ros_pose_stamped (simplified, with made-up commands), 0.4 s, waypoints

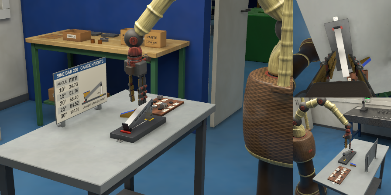R 601 295 156, 3 -11 -99, 100 -1 3, 44. Camera -655 1822 777, 59 -75 -30, -79 -62 0
pose: {position: {x: 0.6011, y: 0.2955, z: 0.1558}, orientation: {x: 0.711, y: 0.701, z: -0.026, w: 0.049}}
gripper: {position: 0.0438}

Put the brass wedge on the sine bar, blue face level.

pose: {position: {x: 0.6421, y: 0.2693, z: 0.1814}, orientation: {x: 0.815, y: 0.578, z: -0.015, w: 0.036}}
